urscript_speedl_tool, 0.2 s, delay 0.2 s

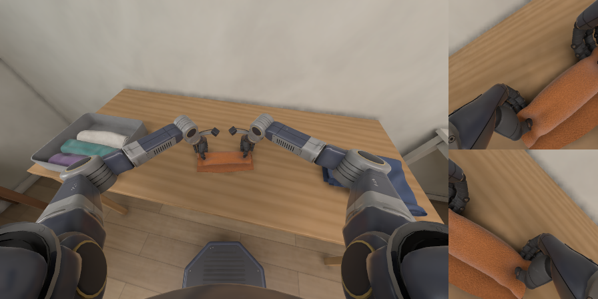R 99 601 446, -7 95 -31, -8 30 95, 20, tips 16 32 123, 21 65 125, 4 67 125, -12 64 122, -28 65 109. L -100 601 437, 8 95 -32, -7 -31 -95, 20, tips 17 -29 123, 21 -62 124, 4 -66 124, -12 -64 122, -28 -65 109. Base. Head 0 52. Camera 1425, 0 79 62, 100 0 0

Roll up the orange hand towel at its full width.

speedl(in_tool([0.000, 0.000, 0.000, 0.00, 0.00, 0.00]), a=5) # right
rq_move(255) # right
set_thumb([0.000, 0.008, -0.003]) # right
set_index([-0.002, -0.005, -0.002]) # right
set_middle([0.000, -0.006, -0.002]) # right
set_ring([0.000, -0.005, 0.000]) # right
set_little([0.000, -0.005, 0.000]) # right
speedl(in_tool([0.000, 0.000, 0.000, 0.00, 0.00, 0.00]), a=5) # left
rq_move(249) # left
set_thumb([-0.001, -0.008, -0.002]) # left
set_index([-0.001, 0.011, -0.003]) # left
set_middle([-0.001, 0.010, -0.002]) # left
set_ring([-0.001, 0.009, 0.001]) # left
set_little([0.000, 0.011, 0.000]) # left
set_base([0.000, 0.000, 0.00])
set_head([0.00, 0.00])
